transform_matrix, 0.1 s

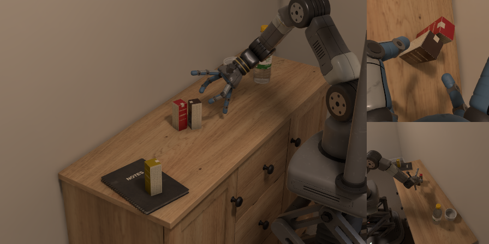R 493 -25 909, 47 66 -59, 81 -59 -1, 62, tips 0 -38 123, 96 0 108, 0 37 123, -95 0 110. Camera -421 1441 1807, 49 -71 -50, -82 -57 0
matrix: 0.347 0.811 0.472 0.493 0.473 -0.586 0.658 -0.025 0.810 -0.005 -0.586 0.909; gripper: 0.062; thumb: 0.000 -0.038 0.123; index: 0.096 0.000 0.108; middle: 0.000 0.037 0.123; ring: -0.095 0.000 0.110

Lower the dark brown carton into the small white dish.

matrix: 0.341 0.813 0.472 0.494 0.473 -0.582 0.662 -0.023 0.813 -0.002 -0.583 0.907; index: 0.097 0.000 0.108; middle: 0.000 0.038 0.123; ring: -0.097 0.000 0.109
